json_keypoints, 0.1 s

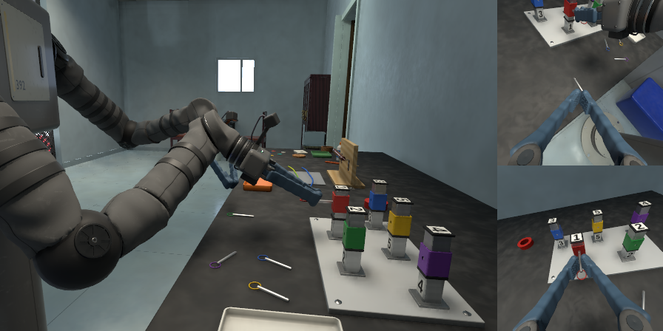R 647 -142 916, 81 -32 -49, -37 -93 0, 4. L 515 72 895, 22 -67 -70, -91 -41 11, 0. Camera 359 -707 1103, 25 95 -20, 97 -25 2
{"right": {"points": [550.0, -103.5, 974.8, 651.7, -130.3, 915.7, 642.8, -152.9, 915.7]}, "left": {"points": [488.8, 152.8, 979.9, 506.3, 67.9, 896.3, 524.4, 76.1, 894.2]}}

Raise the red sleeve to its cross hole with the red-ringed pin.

{"right": {"points": [552.9, -104.4, 975.9, 653.6, -133.7, 916.6, 646.2, -152.3, 916.8]}}
